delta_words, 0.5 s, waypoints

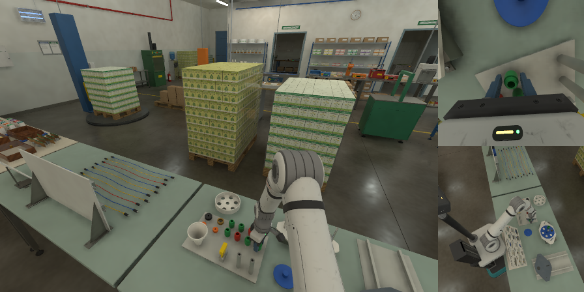R 182 804 529, 0 100 0, -66 0 -75, 40. Base. Camera 838, 0 48 88, 100 0 0

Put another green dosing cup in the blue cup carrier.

R up 3 close 39 B500500500
